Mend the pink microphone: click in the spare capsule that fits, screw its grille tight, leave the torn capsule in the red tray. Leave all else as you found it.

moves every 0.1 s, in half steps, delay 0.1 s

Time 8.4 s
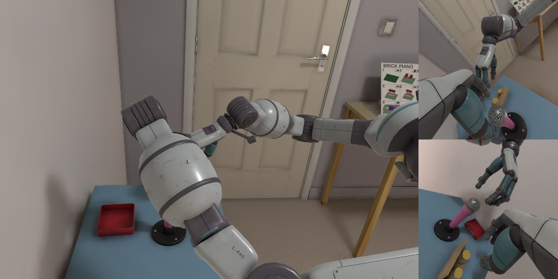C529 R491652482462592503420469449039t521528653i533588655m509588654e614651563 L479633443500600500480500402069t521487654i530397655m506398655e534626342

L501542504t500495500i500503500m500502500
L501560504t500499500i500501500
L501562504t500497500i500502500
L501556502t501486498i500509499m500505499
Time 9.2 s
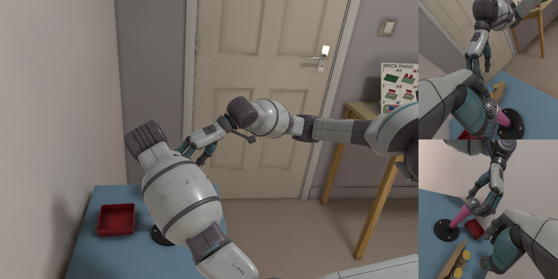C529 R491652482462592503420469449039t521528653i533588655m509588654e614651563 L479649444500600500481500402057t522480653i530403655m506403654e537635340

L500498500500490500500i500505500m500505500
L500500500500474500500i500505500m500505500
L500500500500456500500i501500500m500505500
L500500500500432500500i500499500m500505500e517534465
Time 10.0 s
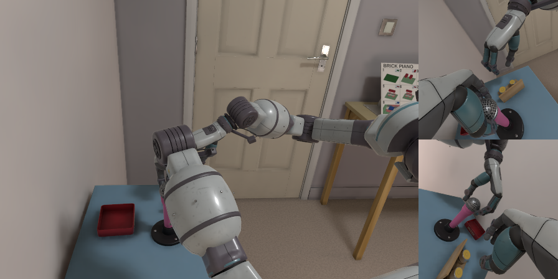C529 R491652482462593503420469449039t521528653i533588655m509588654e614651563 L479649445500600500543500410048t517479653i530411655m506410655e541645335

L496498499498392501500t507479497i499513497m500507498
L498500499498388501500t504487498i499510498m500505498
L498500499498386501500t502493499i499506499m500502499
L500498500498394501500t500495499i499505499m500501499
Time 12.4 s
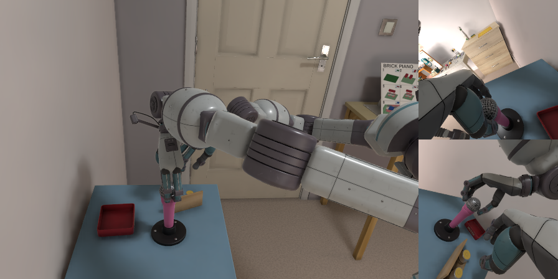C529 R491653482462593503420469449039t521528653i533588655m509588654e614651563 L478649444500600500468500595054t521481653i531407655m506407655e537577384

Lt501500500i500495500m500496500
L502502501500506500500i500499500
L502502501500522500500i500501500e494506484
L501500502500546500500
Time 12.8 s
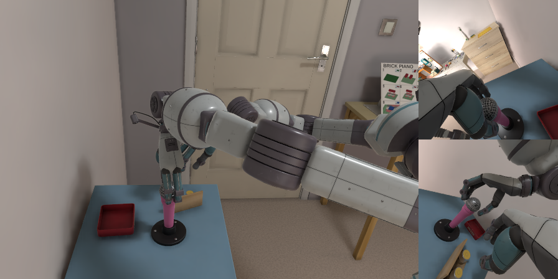C529 R491652482462592503420469449039t521528653i533588655m509588654e614651563 L478649444500600500469500595062t521483653i530400655m506401655e537577383

L499500502500574500500e503458461
L500496500499594502500
L502496501499604502500e508436431
L502502501500606500500
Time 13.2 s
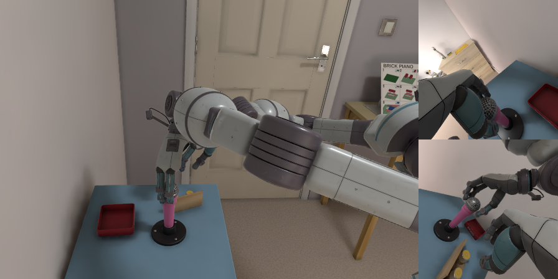C529 R491652482462592503420469449039t521528653i533588655m509588654e614651563 L478649445500600500515500599061t521483653i530401655m506401655e537571376

L500500500500606500500
L500502500502606501500
L500500500502606501500
L502498499502606499500e505502383
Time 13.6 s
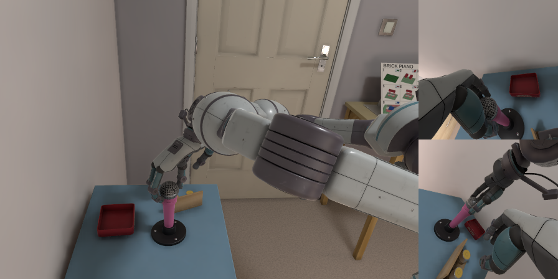C529 R491653482462592502420469449039t521528653i533588655m509588654e614651563 L478649445500600499578501563061t521483653i530401655m506401655e538564359

L502498499502606499500e509508386
L502498499504606499500
L501500498504600499500e509530398
L499502498504594499500
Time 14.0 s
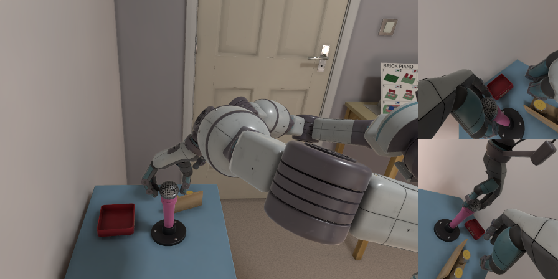C529 R492652482462592503420469449039t521528653i533588655m509588654e614651563 L479649445500600498600500494061t521483653i530401655m506401655e539565337

L500500500504584499500e507532433
L501502498504576499500
L500498500502572499500
L499502498502570499500
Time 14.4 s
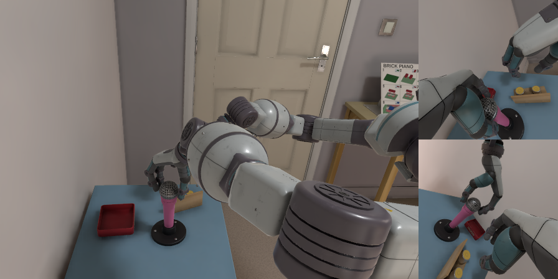C529 R491652482462592503420469449039t521528653i533588655m509588654e614650563 L479649445499600499579500438061t521483653i530401655m506401655e541571324

L496500499502568499500
L497502497502568499500t500499500i500501500m500501500e484606489
L500502500501572498500t500495500i500505500m500505500e479638508
L501506498501578498500e479654529
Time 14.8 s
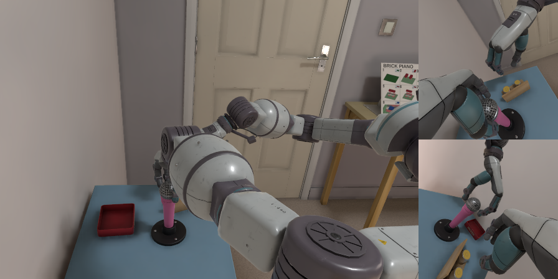C529 R491652482462592503420469449039t521528653i533588655m509588654e614651563 L479648445498600500541500409061t521483653i530401655m506401655e539585319

L499502498501576498500t500496500i500505500m500505500e480628553
L499504498501566496500t500499500i500501500m500500499
L500502500499542498500t500490499i500506499m500502499
L499500502499502498500t501479496i500513497m500505498
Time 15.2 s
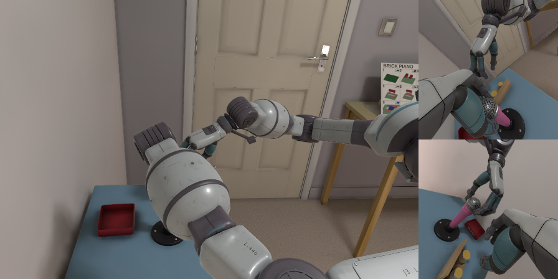C529 R491653482462593503420469449039t521528653i533588655m509588654e614651563 L479649444499600501491501400053t522480653i530407655m506407654e535610326

L501500502499464498500t501470493i500518496m500509498
L499500502501438498500t501472494i499515497m500506499
L499498502500426500500i499516497m500507499e515468450
L499498504500420500500t502476495i499515497
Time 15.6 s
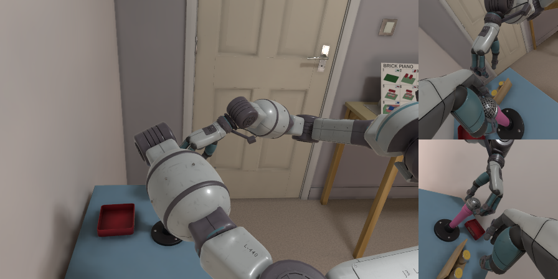C529 R491652482462592503420469449039t521528653i533588655m509588654e614651563 L479649444500600500506500400048t522477653i530409654m506409653e536609324

L499500504500420500500t502479496i499513498m500506499
L499500504502422501500t501482497i500511498m501504499e503474488
L499500502500420500500t501485498i500509499m501503500
L499500502500416500500t501487498i500508499m501502500
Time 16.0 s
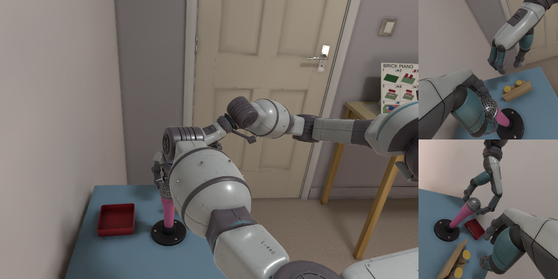C529 R491652482462592503420469449039t521528653i533588655m509588654e614651563 L479649445500600500558500418048t522477653i530409654m505409654e538602318

L499500504498414499500t502488499i499507499
L499502504498408499500t502489499e484476554
L499502502498398499500t502490499i499506499
L499502502498388501500m500502500e479478594
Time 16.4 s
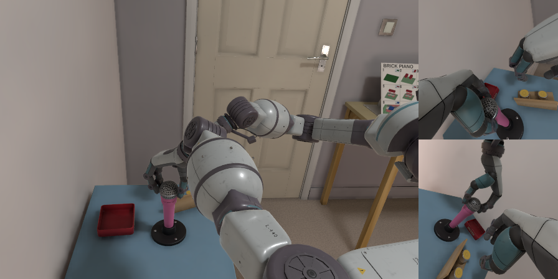C529 R491652482462592503420469449039t521528653i533588655m509588654e614651563 L479649445501600501594500465049t521478653i530409655m506408654e536598324

L499502502496384499500t502491499i500506499
L499502502496382499500e483480628
L499504502496380499500e493448629
Re504498501 L500502500494380498500e504408635
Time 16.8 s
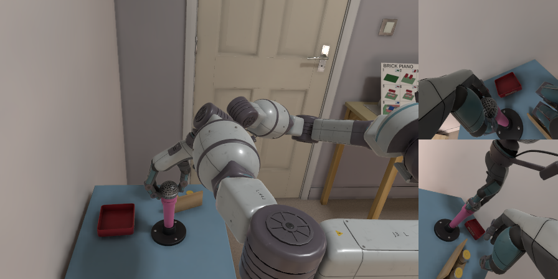C529 R491653482462593503420469449039t521528653i533588655m509588654e613651563 L478649445500600502591499541049t521478653i530408655m506408654e532595343

Re502502501 L501502498495380496500e516400636
L501502498497380497500e524410636
L501502498499380498500t502490498m500503499e526442624
L501500498499392498500t501494500i499504500m500502500
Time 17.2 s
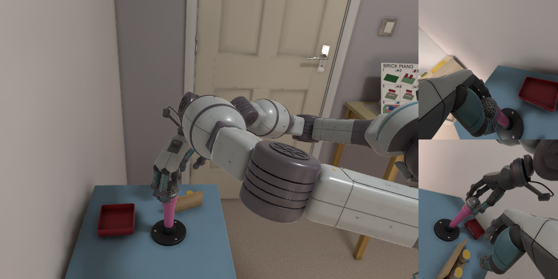C529 R492652482462592503420469449039t521528653i533588655m509588654e614651563 L478649444499600501531499595049t522477653i530408654m506408654e534577368

L502500501499416498500t500499500i500501500m500500501e508518565
L502502501499456498500t500501500i500499500m500499500
L502500501499502498500
L502500501501548498500t500501500i500499500m500499500
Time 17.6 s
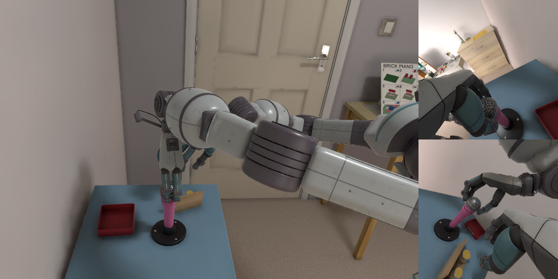C529 R491653482462593503420469449039t521528653i533588655m509588654e613651563 L478649444499600500474500597051t522479653i530407655m506407655e537577382

L501500502501586498500t500501500i500499500m500498500
L501500502500610500500t500504500i500495500m500495500
L501500502500618500500i500495500m500495500
L502498501500618500500t499502500e505454397
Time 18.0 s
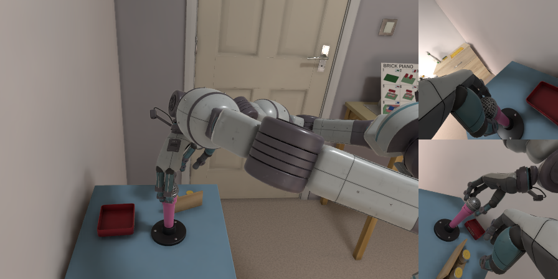C529 R491652482462592503420469449039t521528653i533588655m509588654e614651563 L478649445500600500524500597055t522480653i530405655m506405654e537571374

L502500501500618500500i500499500m500499500
L502498501502618501500e508476381
L502502501502618499500
L501498498502616499500e512504374
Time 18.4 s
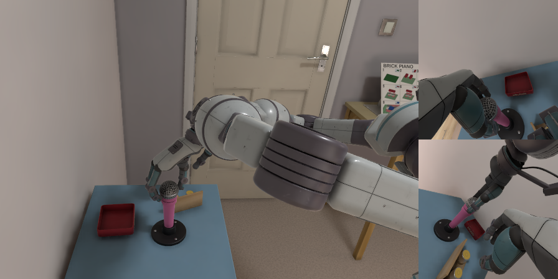C529 R492652482462592503420469449039t521528653i533588655m509588654e614651563 L478649445500600499588501548061t521483653i530401655m506402655e538565353

L501500498502612499500
L501498498504606499500e512528395
L501500498504592499500
L501498498504580499500
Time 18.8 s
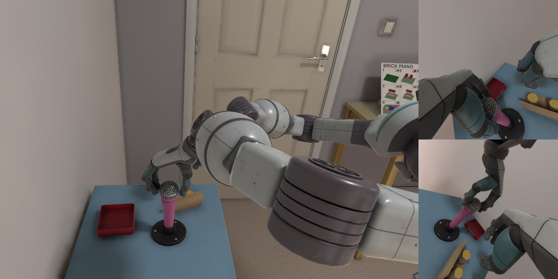C529 R491652482462592503420469449039t521528653i533588655m509588654e614651563 L479649445500600498596500472061t521482653i530401655m506402655e540567331

L498500499502574499500e501542454
L498500499502570499500
L498500499502568499500
L499502498503566497500e489578480
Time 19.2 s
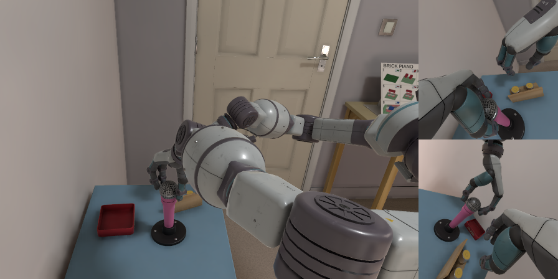C529 R491652482462592503420469449039t521528653i533588655m509588654e614651563 L479648445499600499568500427061t521482653i530401655m506402655e540575322

L498502499501568496500t500496500i499504500m500504500e483612495
L498504499501572496500t500494500i499505500m500505500e480634511
L498504499501576496500i500505500m500505500e480636534
L499502498501572498500t499500500i500501500m500500499e484610545
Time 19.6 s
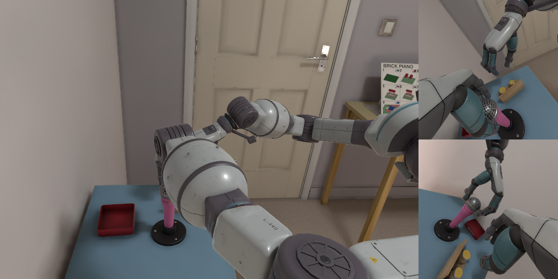C529 R492652482462592503420469449039t521528653i533588655m509588654e614651563 L479648445499600500526500404056t522480653i530404655m506405655e538594320

L500502500501564498500t500493499i500504499m500501499
L500500500501548498500t500483497i500510498m500504499
Lt501473494i500516497m500508499
L501500502499508498500t501472494i500516497
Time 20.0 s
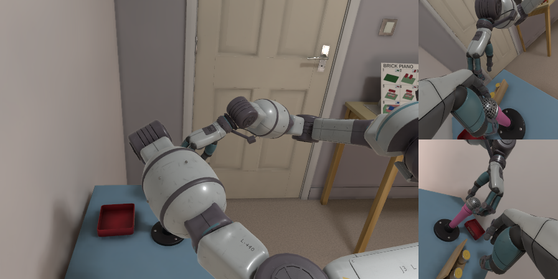C529 R491652482462593503420469449039t521528653i533588655m509588654e614651563 L479648444498600501483501401050t523478653i530408654m506407654e535609328

Li500517497m500508498
Lt501476495i499515497
L499500502501496498500t501480496i499512498m500506499
L499500502501480498500t501483497i499510498m501504499
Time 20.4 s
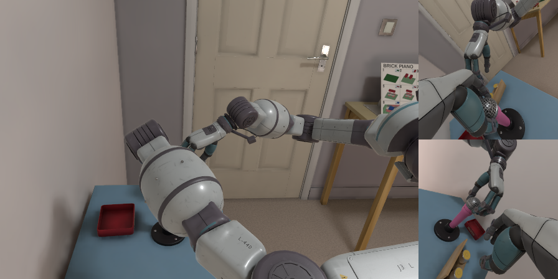C529 R491652482462592503420469449039t521528653i533588655m509588654e614651563 L479648444499600501479500402048t522477653i530409654m505409654e535610330

L499500502501460498500t500485498i500508499m501503500e508484467
L499500502499440498500t500486498i500507499e511460455
L499500502500428500500
L499500502500424500500t501487498i499507499e515446456
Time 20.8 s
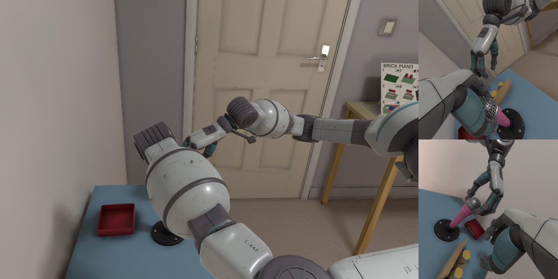C529 R491652482462592503420469449039t521528653i533588655m509588654e614651563 L479648444500600500503500400049t522478653i530409654m506408654e536606324

L499500502502424501500t501488498i499506499m500503499
L499500502500424500500e506462485
L499502502500422500500e500490500
L497500503500420500500t502488498
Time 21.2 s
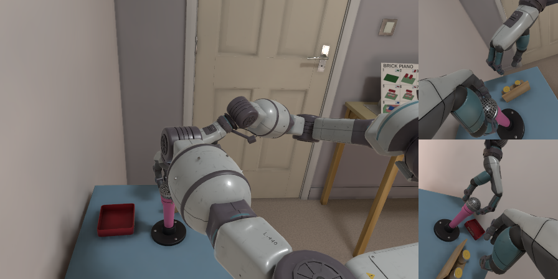C529 R491652482462592503420469449039t521528653i533588655m509588654e614650563 L479648445500600500553500415049t521478653i530408654m506408654e538597318

L498500501500418500500t502486498i500508499m500504499
L498500501500414500500
L498500501498406499500t502485498e483476564
L498500501498398499500e481470586
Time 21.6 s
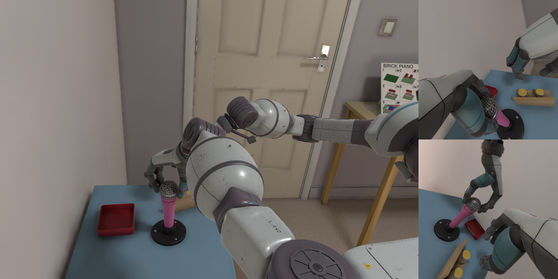C529 R491652482462592503420469449039t521528653i533588655m509588654e614651563 L479648445500600501590501457049t522477653i530408654m506408654e537595322

L498502501498390499500
L498500501498384499500e481490615
L498502499497380497500t502486498e484484631
L500502500495380496500e496448634
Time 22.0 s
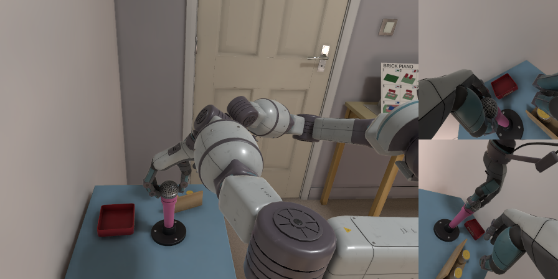C529 R492652482462592503420469449039t521528653i533588655m509588654e614650563 L478648445499600502596500530049t522477653i530409654m506408654e533591339

Re498502499 L500502500495380496500e509414638
L502502499497380497500e521406640
L501500498497380497500e529422634
L501500498499382498500t502489499i499506499m500503500e519478614
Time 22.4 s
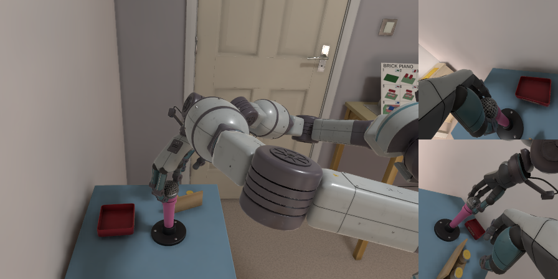C529 R491652482462592503420469449039t521528653i533588655m509588654e613651563 L478648444499600502543499590049t522477653i530409654m506408654e534578365

L502500501499400498500t500495500i500502500m500501500
L502502501499428498500t499500500i500501500m500500499e504528549
L502502501499476496500t500501500i501500500
L502502501501522498500i500499500m500499500e497498489
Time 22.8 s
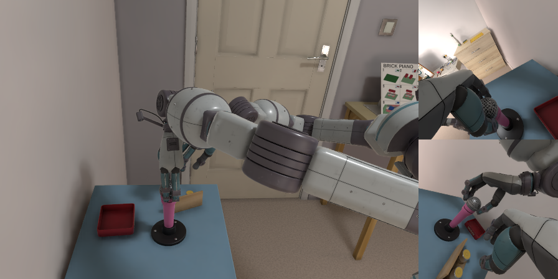C529 R491653482462593503420469449039t521528653i533588655m509588654e614651563 L478648444499600500476500597050t522478653i530408655m506408654e537577382

L501500502501566498500t501501500
L501500502500598500500t500502500i500498500m500497501e500458437
L501500502500614500500t499505500i500496500m500496500
L502498501500618500500t499504500i500496500e505448406
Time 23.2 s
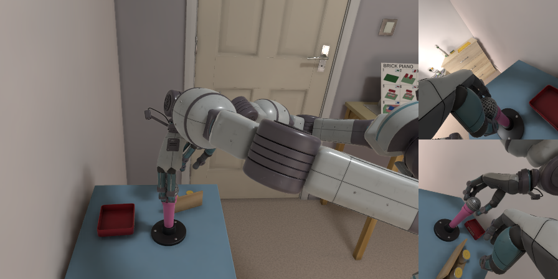C529 R491653482462593503420469449039t521528653i533588655m509588654e614651563 L478649444500600500512500599054t523480653i530406655m506406654e536573376

L502498501500618500500t500502500m500498500
L502498501502620501500e508466388
L502500501502620499500t500499500m500499501
L502498501502618499500t499499500e511498372
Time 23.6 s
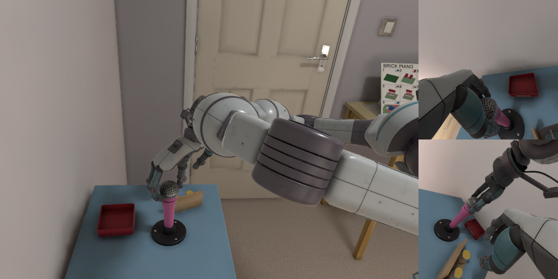C529 R492652482462592502420469449039t521528653i533588655m509588654e614651563 L478649445500600499581501559061t522483653i530402655m506403654e537565357

L502498501502614499500
L502498499504612499500e513522387
L502500499504602499500
L501498498504588501500
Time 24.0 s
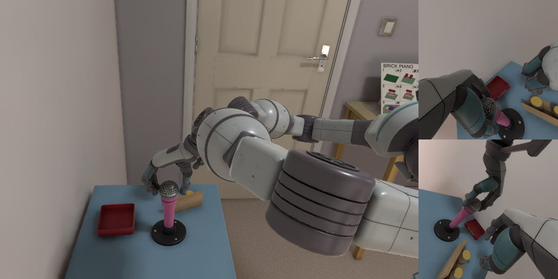C529 R491652482462592503420469449039t521528653i533588655m509588654e614651563 L479649445500600498599499483060t521483653i530402655m506402655e540566334

L500498500502580499500e504538443
L498500499502574499500
L498498499502570499500
L501502498502568499500
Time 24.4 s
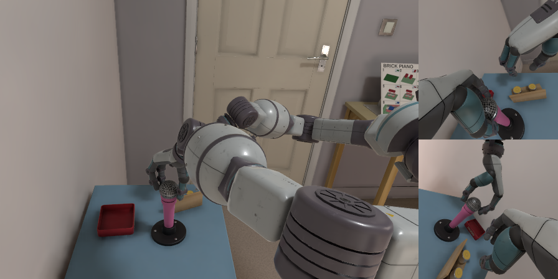C529 R491652482462592503420469449039t521528653i533588655m509588654e614651563 L479648445499600499573500431060t521483653i530402655m506402655e541573322

Re500500500 L498500499502568499500t500498500i500502500m500502500e486598485
L498500499503572497500t500495500i500505500m500505500e482628499
L499502498501576496500t500495500m500505500e479642523
L499502498501576498500t500500499i500505500m500505500e481628542
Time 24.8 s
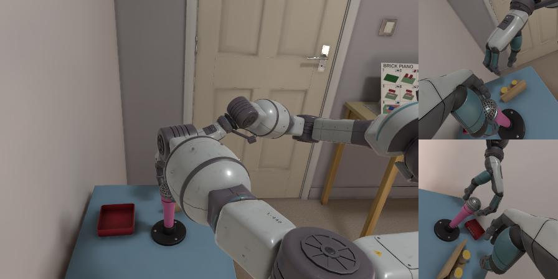C529 R492652482462592503420469449039t521528653i533588655m509588654e614651563 L479648445499600500533500405057t521481653i530404655m506404655e538591320

L500504500501570498500t500493499m500501499
L500502500501554498500t500483497i499509498m500503498
L499500502499514498500t501473495i499515497m500506498
L499500502499472498500
